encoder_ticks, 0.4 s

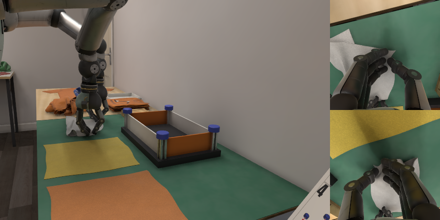R joints 103 -10 -118 99 -56 10 34, 381 104 20, -5 2 -100, -96 27 5, 6, tips 0 -23 146, 23 0 147, 0 1 147, -23 1 147. L joints 105 50 -125 115 -66 0 -43, 446 280 20, -4 1 -100, 96 -27 -4, 1, tips 0 14 145, 23 -2 146, 0 -5 147, -23 1 146. Torso joints 656. Base. Camera 223 -854 330, 43 87 -23, 90 -44 4
3218,1939,705,3176,1406,2161,2431,6,0,-23,146,23,0,147,0,1,147,-23,1,147,3237,2613,621,3354,1299,2051,1553,1,0,14,145,23,-2,146,0,-5,147,-23,1,146,656,0,0,2048

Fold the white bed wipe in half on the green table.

3214,1938,703,3173,1409,2165,2429,0,0,-9,146,23,0,147,0,0,147,-23,1,147,3235,2612,619,3353,1300,2051,1552,0,0,5,142,23,-1,145,0,0,145,-23,4,145,656,0,0,2048
